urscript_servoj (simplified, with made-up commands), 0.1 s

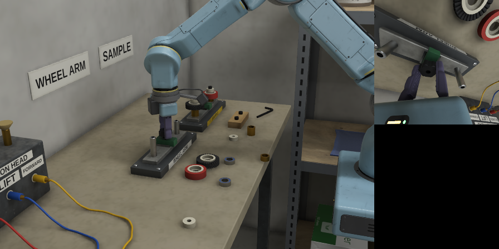R joints -10 39 12 89 -27 63 -30, 597 171 919, 0 0 -100, -63 78 0, 31. Torso joints 468. Camera 191 1119 1337, 33 -87 -36, -94 -34 -3
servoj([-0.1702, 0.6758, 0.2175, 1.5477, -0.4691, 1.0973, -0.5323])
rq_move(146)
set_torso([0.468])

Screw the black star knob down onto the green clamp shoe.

servoj([-0.2552, 0.6859, 0.0882, 1.5114, -0.3733, 1.1117, -0.1089])
rq_move(255)
